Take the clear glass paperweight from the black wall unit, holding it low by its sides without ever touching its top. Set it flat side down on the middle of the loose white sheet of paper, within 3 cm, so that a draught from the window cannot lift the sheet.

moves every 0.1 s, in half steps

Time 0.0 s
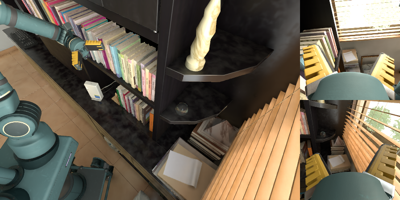C554 R462585222586507550549463421087e348538200 L444592370574507433434523429087e370537348

hold
L507498490500500502500
L516498477498500504500
L531496458497500508500
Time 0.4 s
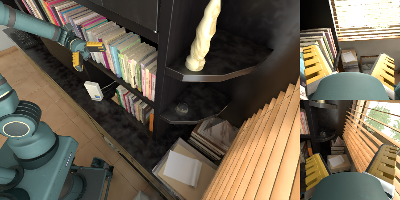C554 R462585222586507550549463421087e348538200 L447592366574508433433521429087e369537347

L548494439499498514500
L561494424501496518500
L565496420501492520500
L569498418503490520500
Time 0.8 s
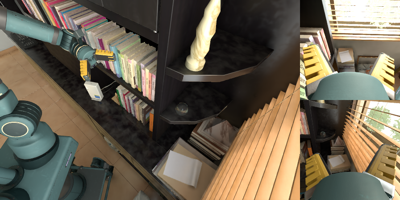C554 R462585222586507550549463421087e348538200 L460591350575518436434512426087e364537344

L571500422507486520500
L575500423509482521500
L575502423511478521500
L575504427509474521500
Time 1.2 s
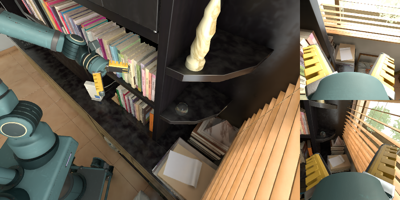C554 R462585222586507550549463421087e348538200 L476592333578534448443507419087e364536343

L579504429509468519500
L574502439509466517500
L570502444507466516500
L563502452503464514500
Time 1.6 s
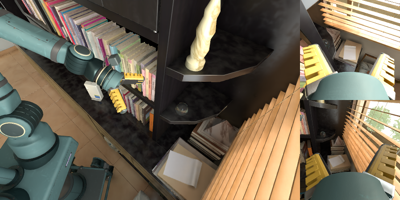C554 R462585222586507550549463421087e348538200 L492592320583547470463506407087e373535344

L559504460501462512500
L554504465499462510500
L550504471499464510500
L546508477497462510500
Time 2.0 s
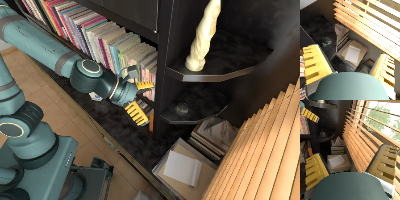C554 R462585222586507550549463421087e348538200 L504594313584554493490503401087e387536345

L543512481497462510500
L541514487497464508500
L539518491497464508500
L536520494497462508500
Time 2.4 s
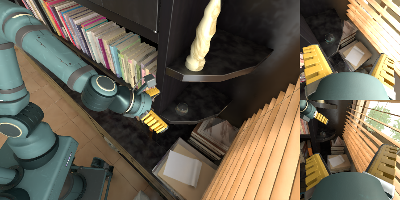C554 R462585222586507550549463421087e348538200 L512597310579559515518501402087e403538344

L536522496498462506500
L536526502500462506500
L534528504500462506500
L532530506502462504500
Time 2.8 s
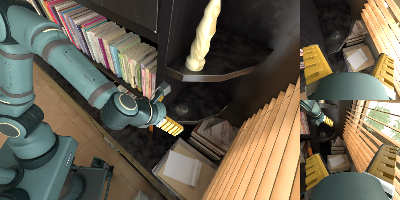C554 R462585222586507550549463421087e348538200 L520603311569563536545502411087e419543340

L532530508502464504500
L529532510504464502500
L529534512504462502500
L529534512504462500500
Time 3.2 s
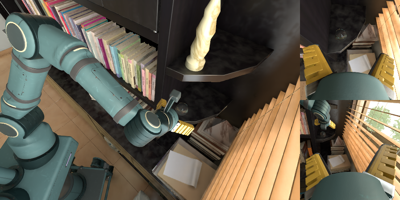C554 R462585222586507550549463421087e348538200 L526610313554563555568505427087e434550334

L527532514506464500500
L525532516506462498500
L525534518506462496500
L525534518506464496500
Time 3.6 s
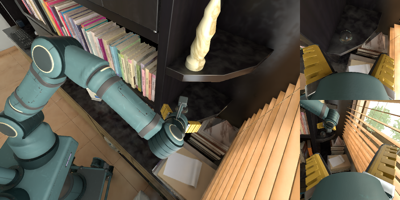C554 R462585222586507550549463421087e348538200 L532617316537560571586507449087e446558326

L525534520508464497500
L523534520506464494500
L523534520504462494500
L521534521504462494500
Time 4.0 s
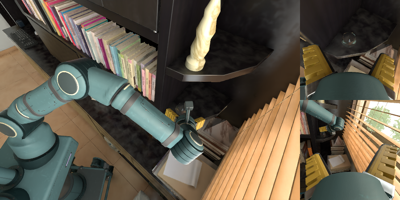C554 R462585222586507550549463421087e348538200 L537624321517556581597505476087e456570319

L519534521502464494500
L517532521498468494500
L513530519496474494500
L509524517496480496500
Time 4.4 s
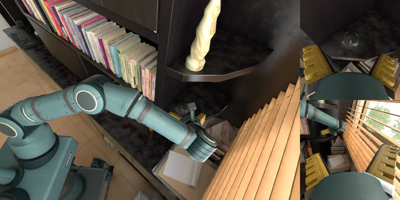C554 R462585222586507550549463421087e348538200 L540631325501556583600501498087e463582315

L505516512498484498500
L504508506498490498500
hold
L500500500
hold
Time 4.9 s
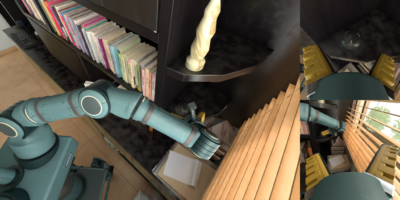C554 R462585222586507550549463421087e348538200 L541633326496558582600500504087e465587314

hold
L502504504
L501508512
L502518526
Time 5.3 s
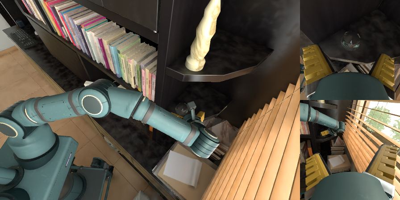C554 R462585222586507550549463421087e348538200 L541634328497558582600500504087e465587315

L503528540
L503536550
L501536552500502502500
L499530544
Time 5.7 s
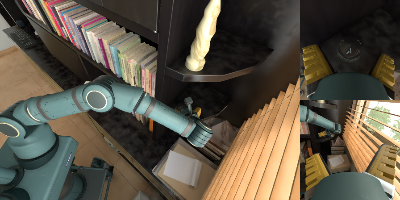C554 R462585222586507550549463421087e348538200 L542642339497557582600501504087e466589321

L498524536
L498518526
L499512518
L499506510
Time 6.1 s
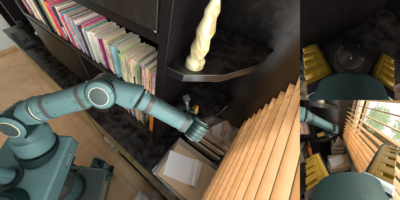C554 R462585222586507550549463421087e348538200 L541645344497558582600501504087e466589324

L500502504
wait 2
L500500500500500500460
L500500500500500500460
L500500500500500500460
hold
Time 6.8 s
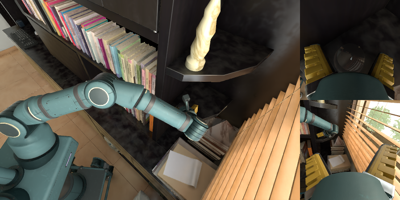C554 R462585222586507550549463421087e348538200 L541645344497558582600501504077e466590325

L500500500500500500460
L500500500500500500460
L500496500500500500490
L500486498500500500490
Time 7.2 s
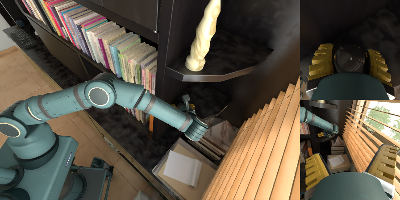C554 R462585222586507550549463421087e348538200 L541646344497558582600501504058e466590325

L500470494500500498490
L501450484
L502442474500500500500
L504448464
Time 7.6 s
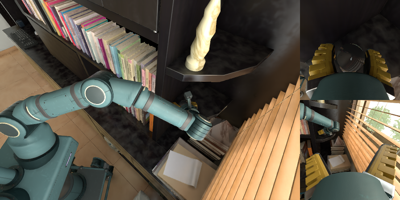C554 R462585222586507550549463421087e348538200 L542636341497558582600500504058e464586323

L506464462
L504482476
hold
hold
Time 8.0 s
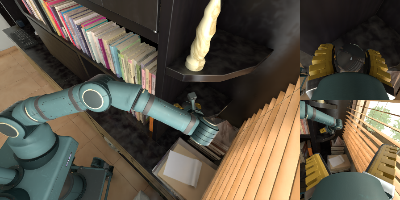C554 R462585222586507550549463421087e348538200 L542632336497557582600500503058e465586319

hold
L500498500
hold
hold
L501498488500504500500
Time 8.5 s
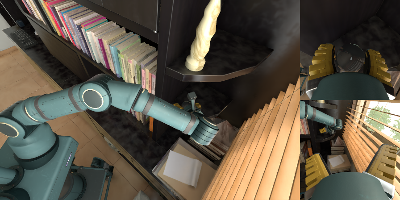C554 R462585222586507550549463421087e348538200 L542632336497557582600500503058e465586320

L504498472500512500500
L505500450500522500500
L508504436500530500500
L509516430500534500500
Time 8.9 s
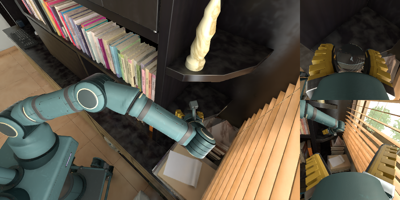C554 R462585222586507550549463421087e348538200 L544633325512557581599500486058e463583317

L511528431500536500500
L512540433500538500500
L510548439500538500500
L510560443500538500500
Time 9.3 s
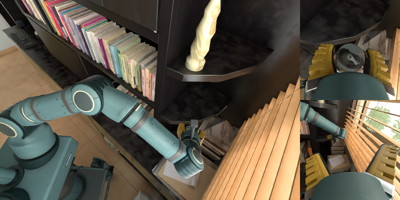C554 R462585222586507550549463421087e348538200 L546642310534557575591501458058e463581314

L510570447500538500500
L511580453498536500500
L511586455498538500500
L509592460500538500500
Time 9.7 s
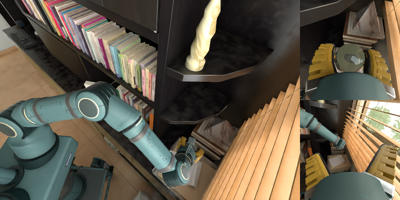C554 R462585222586507550549463421087e348538200 L549660300554557562575500434058e465586312

L508596466500536500500
L508602470500536500500
L508604474500534500500
L505606478500534500500
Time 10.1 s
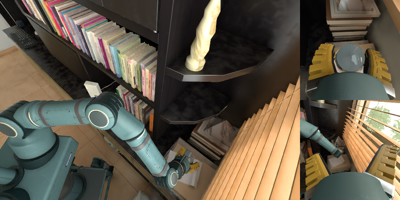C554 R462585222586507550549463421087e348538200 L551683293568557546556501417058e468596310

L505604484500532500500
L505598488498530500500
L505592492498528500500e510558497
L502576496500522500500
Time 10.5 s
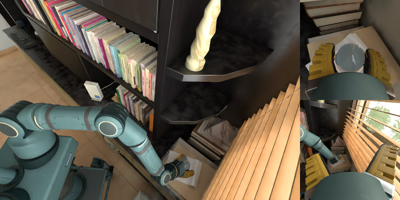C554 R462585222586507550549463421087e348538200 L552704291576557530537500407058e471609309

L502558498500518500500
L500540500500512500500
L500526502500508500500
L500512502
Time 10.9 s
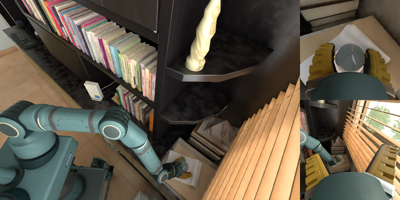C554 R462585222586507550549463421087e348538200 L552712290578557524529501404058e472617309

hold
hold
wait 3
L500502500
L500508500
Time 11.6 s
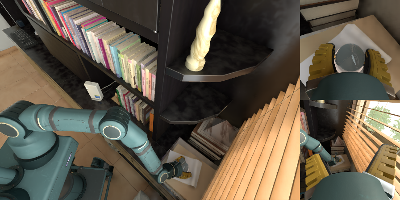C554 R462585222586507550549463421087e348538200 L552713291578557524529501404058e472617309

L500510500
L500510500
L500510500
L498510500
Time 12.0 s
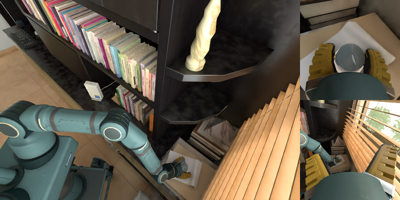C554 R462585222586507550549463421087e348538200 L552715291578557524529501404058e472620309

L500498500
L500498500
hold
hold
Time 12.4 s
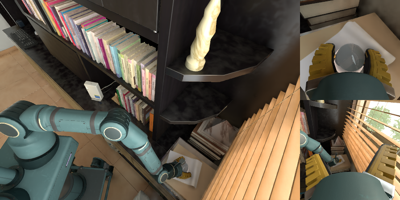C554 R463585222586507550549463421087e348538200 L552715291578557524529501404058e472620309

hold
hold
L500500500500500500527
L498500500
hold
